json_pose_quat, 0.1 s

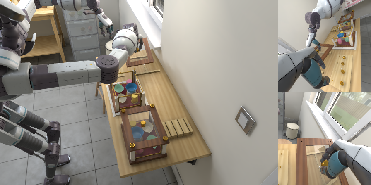R 817 310 175, 1 0 -100, 70 71 0, 12, tips 21 40 153, 35 71 155, 8 74 154. L 621 461 237, 0 0 -100, -71 71 0, 19, tips 21 -31 153, 23 -86 155, 9 -55 93. Base. Camera 474 -1040 1067, 19 69 -70, 97 -25 1
{"right": {"position": [0.817, 0.310, 0.175], "rotation": [0.003, 0.380, 0.925, 0.002], "gripper": 0.012, "thumb": [0.021, 0.040, 0.153], "index": [0.035, 0.071, 0.155], "middle": [0.008, 0.074, 0.154]}, "left": {"position": [0.621, 0.461, 0.237], "rotation": [0.002, 0.383, -0.924, 0.000], "gripper": 0.019, "thumb": [0.021, -0.031, 0.153], "index": [0.023, -0.086, 0.155], "middle": [0.009, -0.055, 0.093]}, "base": [0.000, 0.000, 0.000]}

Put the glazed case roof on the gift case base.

{"right": {"position": [0.816, 0.311, 0.217], "rotation": [0.001, 0.381, 0.925, 0.001], "gripper": 0.001, "thumb": [0.025, 0.064, 0.144], "index": [0.031, 0.059, 0.150], "middle": [0.008, 0.063, 0.149]}, "left": {"position": [0.621, 0.461, 0.236], "index": [0.022, -0.085, 0.155], "middle": [0.009, -0.054, 0.092]}}
